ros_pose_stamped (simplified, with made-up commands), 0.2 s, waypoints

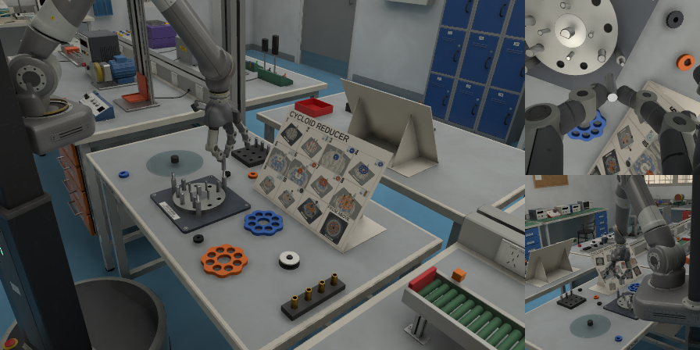R 377 -387 165, 6 0 -100, 100 5 6, 8, tips 0 -17 175, 30 95 176, 0 14 178, -30 95 176. Base. Camera -510 -1119 722, 73 48 -48, 56 -83 2
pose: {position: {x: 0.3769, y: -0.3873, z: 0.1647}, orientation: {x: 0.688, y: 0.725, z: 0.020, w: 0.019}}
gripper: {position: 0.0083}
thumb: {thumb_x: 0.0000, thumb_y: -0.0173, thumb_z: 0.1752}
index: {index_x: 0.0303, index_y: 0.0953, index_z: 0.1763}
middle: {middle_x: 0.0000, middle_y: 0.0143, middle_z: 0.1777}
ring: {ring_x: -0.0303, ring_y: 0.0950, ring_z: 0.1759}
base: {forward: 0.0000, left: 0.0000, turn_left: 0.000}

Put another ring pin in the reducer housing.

pose: {position: {x: 0.3415, y: -0.3987, z: 0.1609}, orientation: {x: 0.723, y: 0.691, z: 0.015, w: 0.017}}
gripper: {position: 0.0000}
thumb: {thumb_x: 0.0000, thumb_y: -0.0068, thumb_z: 0.1713}
index: {index_x: 0.0303, index_y: 0.0954, index_z: 0.1763}
middle: {middle_x: 0.0000, middle_y: -0.0026, middle_z: 0.1707}
ring: {ring_x: -0.0303, ring_y: 0.0959, ring_z: 0.1758}
